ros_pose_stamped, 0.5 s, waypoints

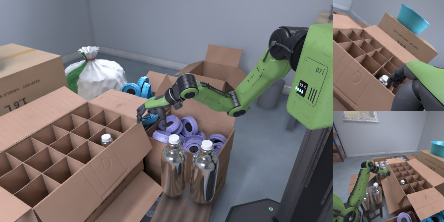R 483 -327 770, 12 -8 -99, 82 -56 15, 90, tips 15 -6 124, 24 100 126, 6 99 125, -10 40 66. Camera 633 483 1339, -21 -82 -53, -97 25 0
pose: {position: {x: 0.4835, y: -0.3275, z: 0.7697}, orientation: {x: 0.881, y: 0.467, z: 0.035, w: 0.066}}
gripper: {position: 0.0902}
thumb: {thumb_x: 0.0150, thumb_y: -0.0056, thumb_z: 0.1244}
index: {index_x: 0.0237, index_y: 0.0997, index_z: 0.1257}
middle: {middle_x: 0.0064, middle_y: 0.0995, middle_z: 0.1254}
ring: {ring_x: -0.0100, ring_y: 0.0397, ring_z: 0.0663}

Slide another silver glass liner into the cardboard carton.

pose: {position: {x: 0.4050, y: -0.2830, z: 0.7535}, orientation: {x: 0.847, y: 0.527, z: 0.039, w: 0.060}}
thumb: {thumb_x: 0.0152, thumb_y: -0.0056, thumb_z: 0.1241}
middle: {middle_x: 0.0063, middle_y: 0.0996, middle_z: 0.1254}
ring: {ring_x: -0.0100, ring_y: 0.0400, ring_z: 0.0667}
